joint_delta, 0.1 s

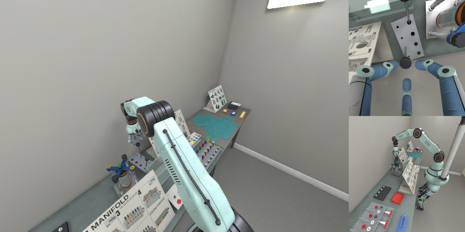R joints 11 44 64 1 66 -61, 616 -121 239, 0 0 -100, 65 76 0, 39, tips 0 -27 146, 24 14 147, -24 14 147. Torso joints 309. Base. Camera 29 143 804, 57 -63 -53, -74 -67 0

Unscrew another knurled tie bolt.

R487481517499502593501t500500500i501501500m500501500 B500500500
